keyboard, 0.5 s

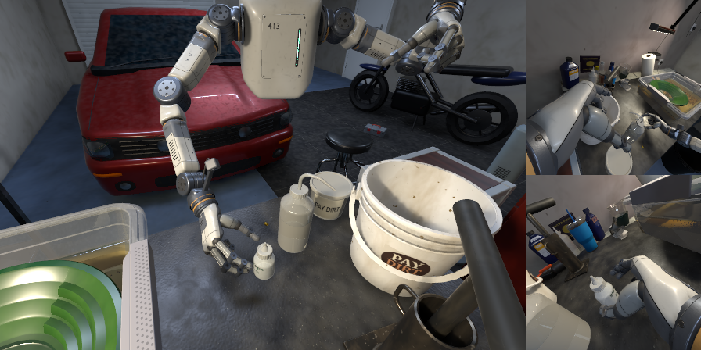R -20 435 327, 86 46 -22, -22 -5 -97, 66, tips 15 7 124, 24 87 126, 6 88 125, -10 40 66, -22 39 60. L 290 86 515, -74 64 -22, -22 9 97, 72, tips 15 12 123, 15 -105 124, 6 -44 75, -10 -40 66, -21 -39 60. Camera 497, 1 58 82, 100 -2 0

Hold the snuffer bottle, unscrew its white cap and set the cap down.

R> d23 f15 s4 L> x1
